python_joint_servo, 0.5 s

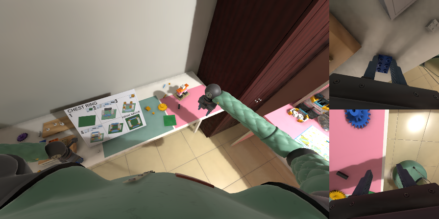R joints 28 42 -47 111 -131 97 93, 642 -228 117, 0 0 -100, -70 -72 0, 60. L joints 61 94 -126 122 -137 38 30, 261 577 14, 0 0 -100, -36 -93 0, 31. Torso joints 859. Base. Head 5 55. Camera 130 10 847, 57 5 -82, 9 -100 0
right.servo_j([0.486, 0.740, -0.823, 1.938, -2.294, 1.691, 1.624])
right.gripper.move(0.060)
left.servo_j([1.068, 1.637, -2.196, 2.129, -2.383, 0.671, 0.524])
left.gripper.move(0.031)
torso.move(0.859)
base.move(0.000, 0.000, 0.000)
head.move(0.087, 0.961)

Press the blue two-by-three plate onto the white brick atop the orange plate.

left.servo_j([1.096, 1.725, -2.086, 2.279, -2.299, 0.824, 0.513])
left.gripper.move(0.000)
